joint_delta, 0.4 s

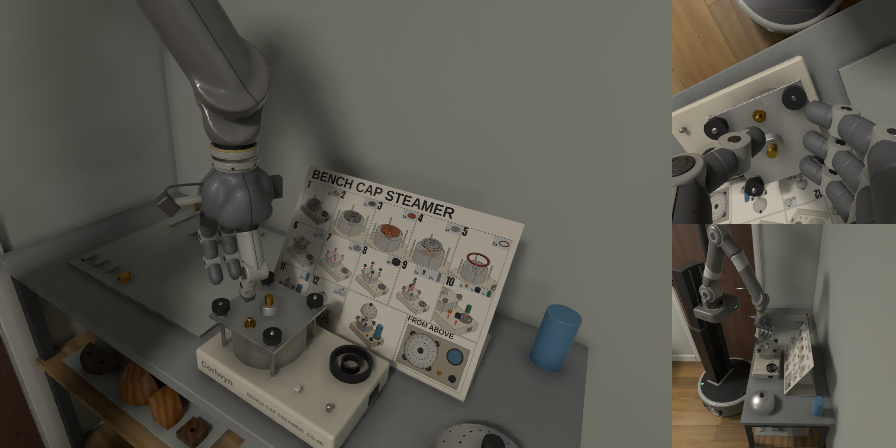R joints -5 18 -8 130 -5 37 -103, 460 -17 984, 0 0 -100, 4 100 0, 35, tips 0 -30 175, 30 28 178, 0 28 178, -30 28 178. Torso joints 834. Base. Camera 282 -511 1342, 51 73 -45, 84 -54 7

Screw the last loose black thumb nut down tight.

R559487573529464483159501t500500500i500500500m500500500r500500500 B500500500
